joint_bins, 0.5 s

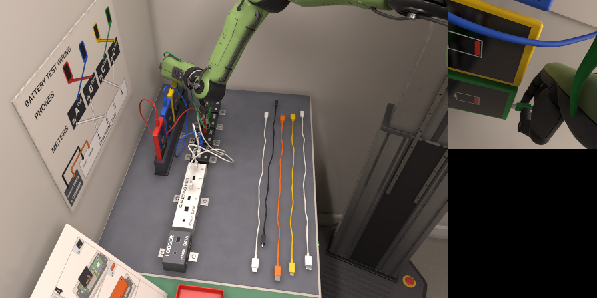R joints -53 65 73 -84 76, -32 -756 173, -86 -43 -27, 39 -90 19, 0, tips 13 38 105, 19 54 108, 7 45 63, -10 43 56. Torso joints 849. Base. Camera 786 -200 824, -62 -30 -73, -43 90 0

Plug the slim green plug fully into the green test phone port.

126 129 131 124 142 0 128 128 128 128 127 127 128 128 128 128 128 128 128 128 128 128
